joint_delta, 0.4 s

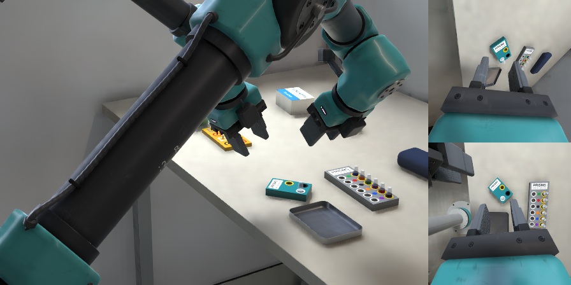R joints -10 48 74 24 50 95, 737 -66 153, 11 63 -77, 98 -18 0, 40. L joints -11 43 93 135 -27 125, 679 51 119, 45 -8 -89, 88 -15 45, 40. Camera -225 -759 624, 65 65 -39, 71 -71 0

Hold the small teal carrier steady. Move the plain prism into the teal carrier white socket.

done
